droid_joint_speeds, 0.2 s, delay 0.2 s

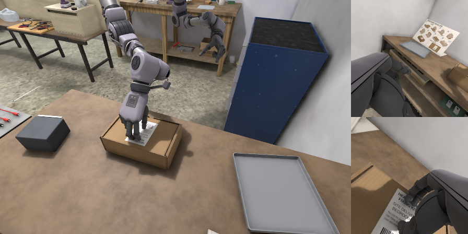R joints 34 0 54 -33 -67 61, 642 -355 98, 1 -2 -100, 59 -81 2, 37, tips 15 22 124, 23 74 126, 5 74 125, -11 40 66, -27 37 59. L joints -14 10 121 48 -55 26, 431 154 153, 10 -81 -57, -99 -13 0, 71, tips 15 12 123, 26 -103 125, 5 -44 74, -11 -40 66, -27 -38 60. Torso joints 591. Base. Camera 1051 -495 561, -59 42 -69, 57 82 1

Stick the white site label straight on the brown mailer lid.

[-0.02, -0.01, -0.05, -0.03, 0.05, 0.04, 0.57, 0.000, 0.000, 0.000, -0.003, -0.006, -0.004, 0.000, 0.000, 0.000, 0.000, 0.000, 0.000, 0.000, 0.000, 0.000, 0.00, 0.01, 0.00, 0.00, 0.00, 0.00, 0.26, 0.000, 0.000, 0.000, 0.000, 0.000, 0.000, 0.000, 0.000, 0.000, 0.000, 0.000, 0.000, 0.000, 0.000, 0.000, 0.000, 0.000, 0.000, 0.00]
